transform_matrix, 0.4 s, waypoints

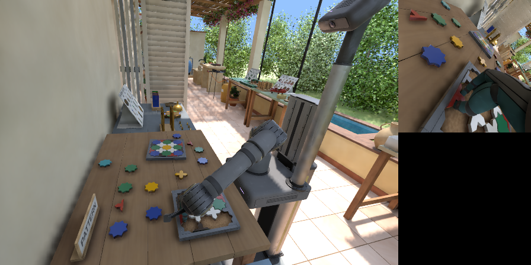R 461 223 27, 0 -1 -100, -2 -100 1, 5, tips 13 28 105, 13 53 105, 6 37 56. Base. Camera 555 651 561, -25 -87 -43, -97 25 7
matrix: 1.000 -0.020 0.001 0.461 -0.020 -1.000 -0.007 0.223 0.001 0.007 -1.000 0.027; gripper: 0.005; thumb: 0.013 0.028 0.105; index: 0.013 0.053 0.105; middle: 0.006 0.037 0.056
base: 0.000 0.000 0.000

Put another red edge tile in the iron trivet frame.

matrix: 1.000 -0.020 0.002 0.461 -0.020 -1.000 0.000 0.223 0.002 0.000 -1.000 0.024; gripper: 0.000; thumb: 0.013 0.034 0.103; index: 0.014 0.047 0.104
